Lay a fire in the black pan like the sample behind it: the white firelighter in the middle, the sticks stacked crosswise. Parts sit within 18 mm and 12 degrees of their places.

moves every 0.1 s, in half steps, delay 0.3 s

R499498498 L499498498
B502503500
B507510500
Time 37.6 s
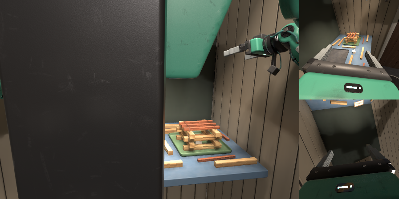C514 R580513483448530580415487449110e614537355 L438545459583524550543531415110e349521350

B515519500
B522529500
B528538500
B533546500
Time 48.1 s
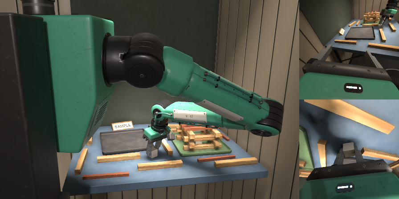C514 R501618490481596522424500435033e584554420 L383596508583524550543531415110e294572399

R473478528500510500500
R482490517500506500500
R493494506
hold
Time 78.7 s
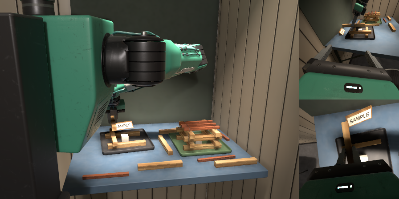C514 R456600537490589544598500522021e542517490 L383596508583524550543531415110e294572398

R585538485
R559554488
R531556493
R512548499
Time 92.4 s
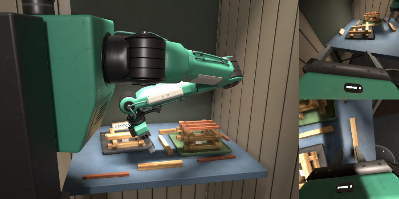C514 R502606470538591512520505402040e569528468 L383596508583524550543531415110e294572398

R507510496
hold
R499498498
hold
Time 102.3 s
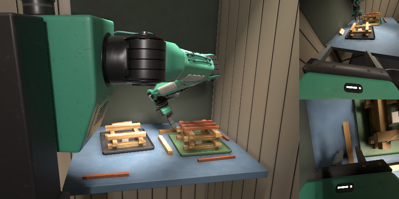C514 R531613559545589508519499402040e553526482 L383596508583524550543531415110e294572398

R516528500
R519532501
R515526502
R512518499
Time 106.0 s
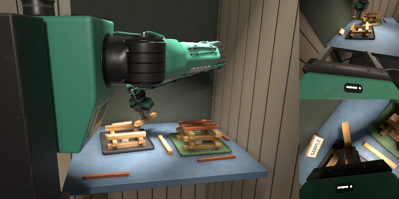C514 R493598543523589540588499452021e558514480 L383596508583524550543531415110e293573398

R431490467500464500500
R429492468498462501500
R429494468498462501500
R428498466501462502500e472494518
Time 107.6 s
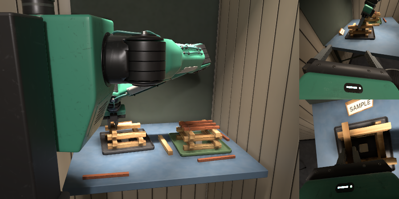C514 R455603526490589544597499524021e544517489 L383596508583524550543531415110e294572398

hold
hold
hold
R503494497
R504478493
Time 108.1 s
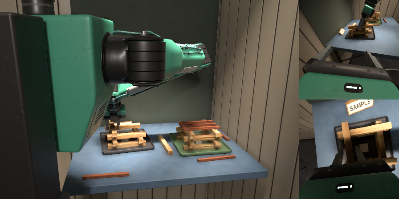C514 R455603526490589544597499524040e544517489 L383596508583524550543531415110e294572398

R507458488
R523442479501500498500
R544440473501500496500
R576460469500500494500
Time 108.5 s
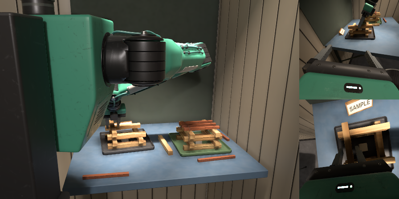C514 R455601525490589544597499524040e545516488 L383596508583524550543531415110e294572398

R601486466500502492500
R615508466500502492500e581488434
R616520468500500492500e580494428
R612528471500500492500e575502425
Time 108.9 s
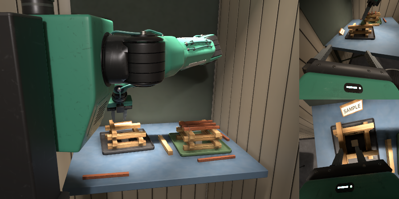C514 R466591520493590544597496524040e554508483 L383596508583524550543531415110e294572398

R610532472500502492500e567504426
R609536474500502492500
R606542479500502492500e559524419 Le502502501
R598550487500502492500e550540424
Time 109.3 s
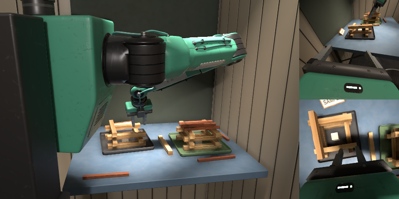C514 R490596514498590544597490524040e570507468 L383596508583524550543531415110e294573398

R586554495500502492500e533534445
R559552504500500494500
R534546509501500496500
R512528507e500518500
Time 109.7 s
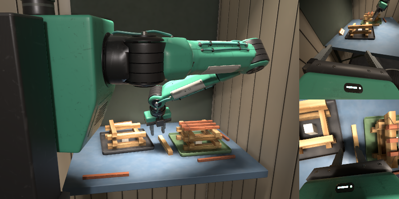C514 R511605510504590544596485522040e582512452 L383596508583524550543531415110e294573398

Re500510500
R501498498
hold
R500500500
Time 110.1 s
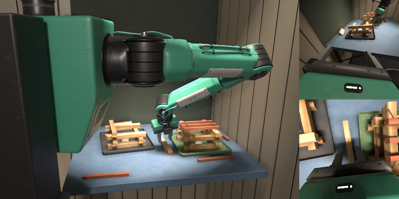C514 R517613512506590544596483523040e584516448 L383596508583524550543531415110e294573398

R498512509499500498500
R500524516
R501530518
R502526514502502499500
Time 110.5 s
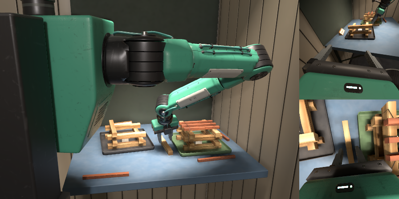C514 R517614512506590544596483522040e584516448 L383596508583524550543531415110e294573398

R500518508
R501508504
hold
hold
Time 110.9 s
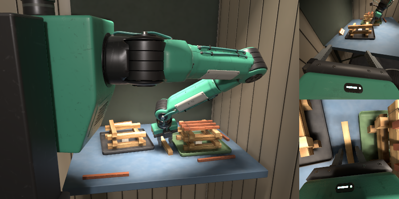C514 R518620516507589544596482522040e581519452 L383596508583524550543531415110e294573398

R499500498500500500460
hold
hold
R501498498
R499496498
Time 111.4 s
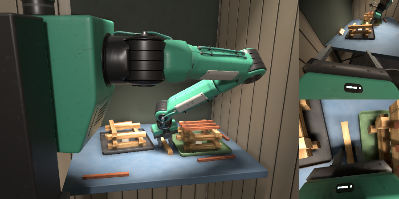C514 R518620516507589544596482522040e581520453 L383596508583524550543531415110e294573398

R497484497
R495470497
R489454499499500502500
R484444500499498504500
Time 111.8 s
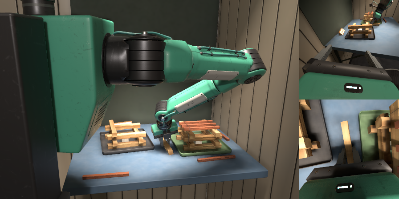C514 R518620516507589544596482522021e581520453 L383596508583524550543531415110e294573398

R480448503499498504500
R480460503499500504500
R487478504
R494492500
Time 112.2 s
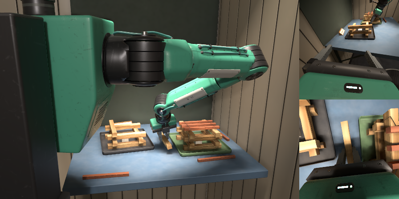C514 R516612516505590544596483522021e582516451 L383596508583524550543531415110e294573398

hold
hold
R483482505501498502500
R465466516500498506500
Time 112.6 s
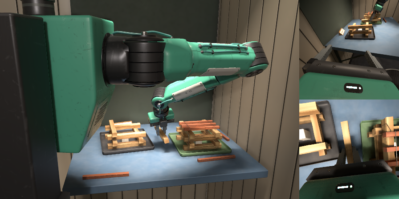C514 R513607517504590543596485522021e582514452 L383596508583524550543531415110e294573398

R442456529498498509500
R427458537498498509500e465478555
R414462542499498511500
R413470547499498511500
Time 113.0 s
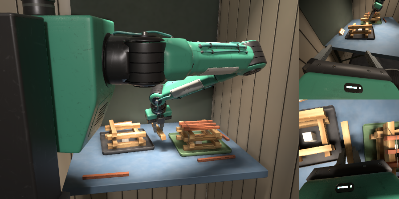C514 R508603519501590543597488523021e581513454 L383596508583524550543531415110e294573398

R420488541497498511500
R435508535498498509500
R462526519500500506500
R487534506501500504500
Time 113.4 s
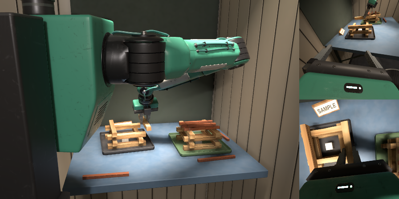C514 R491596529494591542597495525021e572510466 L383596508583524550543531415110e294573398

R499530498
R501518498
R501508498
hold
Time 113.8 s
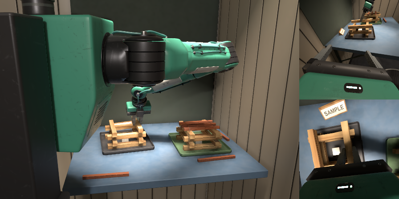C514 R484602533490591541597499525021e566514472 L383596508583524550543531415110e294573398

hold
R501498498
R501498498500500500519
hold
hold
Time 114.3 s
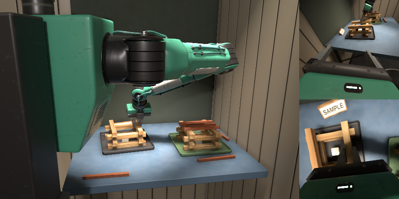C514 R484604532490591541597499525021e566516473 L383596508583524550543531415110e294573398

hold
R501494498
R503476495
R503456489500504500500
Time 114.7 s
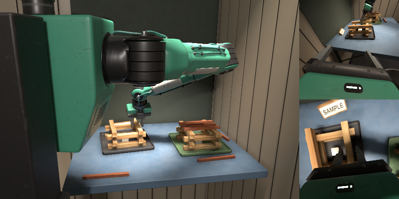C514 R484604532490591541597499525040e566516473 L383596508583524550543531415110e294573398

R508436483500514500500e512468490
R514426477500526500489e511460489
R527420470500534500500
R541422460500538500500
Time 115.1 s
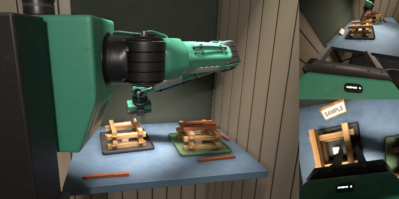C514 R484598531491591541597499523040e567513472 L383596508583524550543531415110e294573398

R559434451500538500500
R574452444500540500500
R583474442500540500500
R587492441500540500500
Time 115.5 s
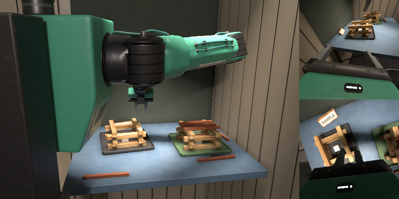C514 R491582525501591542600499499029e571506467 L383596508583524550543531415110e294573398

R590506442498540501500e542508428
R588514443498540501500e537510430
R588522444499540498500e535512430
R586526445499540498500
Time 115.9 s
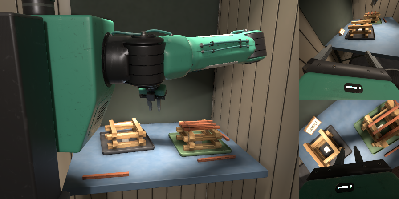C514 R508577513513591540596500471029e581504453 L383596508583524550543531415110e294573398

R587532447500540500500
R587536447500540500500
R586538449500540500500
R584540450500540500500
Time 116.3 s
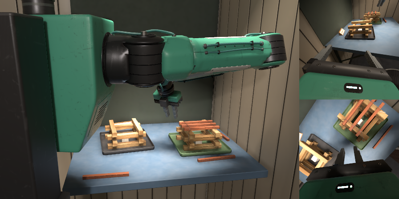C514 R526582502524591535583500444029e589507438 L383596508583524550543531415110e294573398

R583546454499540498500
R581550457499540498500
R577556462498540501500
R573560465500538500500
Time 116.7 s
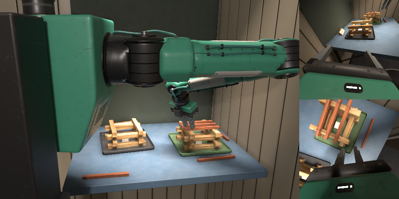C514 R544591492532591527564500423029e594511422 L383596508583524550543531415110e294573398

R565564474500536500500
R555564481500534500500
R541556491500528500500e496506524
R528544494499522498500
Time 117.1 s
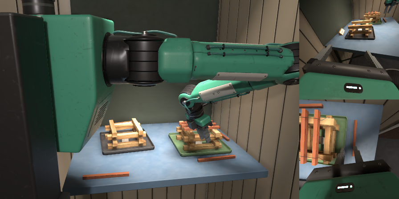C514 R560603484538591516540499408029e595514413 L383596508583524550543531415110e294573398

R514522498
R503508497500504500500
R499498498
hold
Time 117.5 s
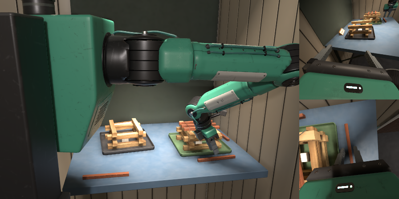C514 R568614483541591508522499402029e595515416 L383596508583524550543531415110e294573398

R499500498
R504514501
R511526501
R513530503
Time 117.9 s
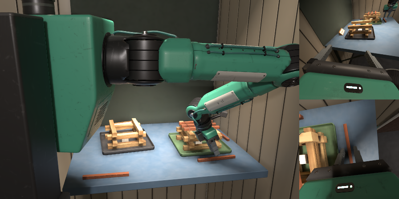C514 R568615483541591508521499402029e595515416 L383596508583524550543531415110e294573398

R513526501
R508518500502502499500
R504510499
R502502499500500500500
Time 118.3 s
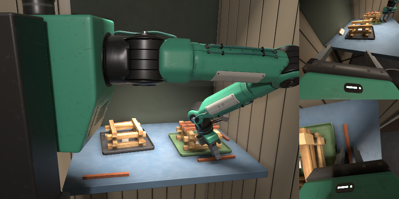C514 R570620483541591508521499402029e594516418 L383596508583524550543531415110e294573398

hold
R499498498
R499498498500500500471
hold
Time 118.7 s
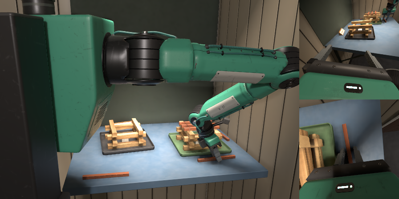C514 R572622483541591508520499402029e594517419 L383596508583524550543531415110e294573398

hold
hold
R498496499
R498484499
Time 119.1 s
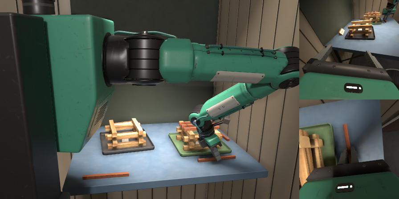C514 R572622483541591508520499402012e594517419 L383596508583524550543531415110e294573398

R499470498
R498454499
R496444499502500499500
R494446500
R492456500
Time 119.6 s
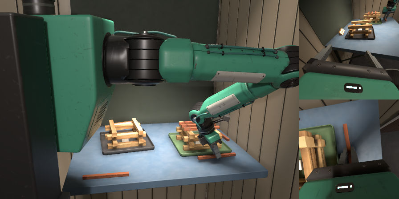C514 R571618483541591508520499402012e594516417 L383596508583524550543531415110e294573398

R494474502
hold
R499498498
hold
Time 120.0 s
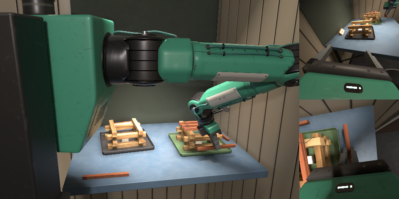C514 R570608484541591509521500402012e595514412 L383596508583524550543531415110e294573398

hold
hold
R488476503
R473452507502498501500
R450434516
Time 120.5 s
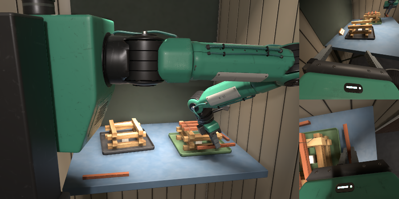C514 R570608484541591509521500402012e595514412 L383596508583524550543531415110e294573398

R432430523e496486545
R413438530502500499500e491482573
R402450535
R396466535502498501500
